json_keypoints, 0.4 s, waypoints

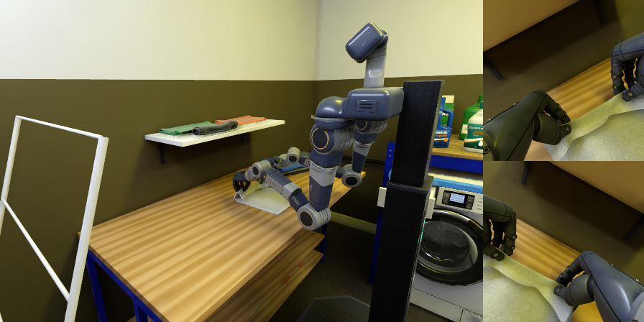R 577 -69 860, 30 23 -93, 95 3 31, 3, tips 18 34 125, 21 52 126, 6 53 127, -13 47 122, -28 49 110. L 577 73 860, 30 -23 -93, -95 3 -31, 0, tips 15 -37 125, 19 -53 126, 4 -51 126, -13 -47 122, -28 -49 109. Base. Camera -224 986 1354, 64 -72 -28, -75 -66 -3
{"right": {"points": [541.2, -96.1, 971.6, 566.1, -69.1, 856.8, 588.0, -68.5, 864.0], "thumb": [17.7, 34.4, 125.3], "index": [21.2, 52.3, 126.2], "middle": [5.9, 52.5, 127.3], "ring": [-13.0, 47.0, 122.1], "little": [-27.6, 48.6, 109.5]}, "left": {"points": [541.0, 100.5, 971.1, 567.3, 73.2, 856.8, 586.5, 72.6, 863.1], "thumb": [14.5, -36.8, 124.5], "index": [19.5, -52.7, 125.9], "middle": [3.6, -51.4, 125.8], "ring": [-12.8, -47.4, 122.0], "little": [-27.8, -48.7, 109.5]}, "base": [0.0, 0.0, 0.000]}

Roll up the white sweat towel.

{"right": {"points": [533.9, -96.5, 969.6, 565.8, -69.2, 856.7, 584.5, -68.8, 863.9], "thumb": [18.4, 67.1, 111.1], "index": [19.6, 32.9, 117.9], "middle": [5.2, 40.4, 120.9], "ring": [-12.9, 47.6, 121.9], "little": [-27.5, 48.5, 109.5]}, "left": {"points": [534.2, 101.9, 968.9, 566.3, 74.2, 856.2, 585.0, 73.9, 863.3], "thumb": [18.2, -66.8, 110.9], "index": [19.1, -36.4, 118.5], "middle": [4.6, -42.4, 121.2], "ring": [-12.7, -47.2, 121.8], "little": [-27.7, -48.7, 109.5]}}
